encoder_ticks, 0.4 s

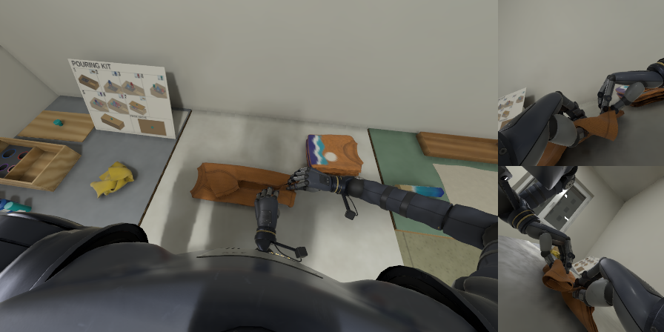R joints 45 57 -92 91 0 50 43, 383 -113 54, 3 75 -67, 3 66 75, 0, tips 16 40 126, 26 52 126, 5 50 126, -13 47 122, -28 49 109. L joints -15 8 -65 105 -92 -64 104, 336 -59 57, 72 -21 -66, -69 -24 -68, 5, tips 15 -37 124, 21 -57 126, 4 -57 125, -13 -55 122, -28 -58 109. Torso joints 744. Base. Head 8 60. Camera 116 9 638, 49 7 -87, 14 -99 0
2557,2692,1001,3088,2046,2615,2541,0,16,40,126,26,52,126,5,50,126,-13,47,122,-28,49,109,1879,2138,1306,3239,1000,1321,3230,5,15,-37,124,21,-57,126,4,-57,125,-13,-55,122,-28,-58,109,744,0,0,2048,2140,2732

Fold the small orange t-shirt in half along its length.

2556,2692,1001,3089,2046,2615,2541,0,17,66,115,20,37,120,5,43,122,-13,47,122,-28,49,109,1865,2146,1295,3239,982,1311,3209,22,15,-29,124,21,-64,125,4,-64,125,-13,-64,122,-28,-67,109,744,0,0,2048,2141,2731
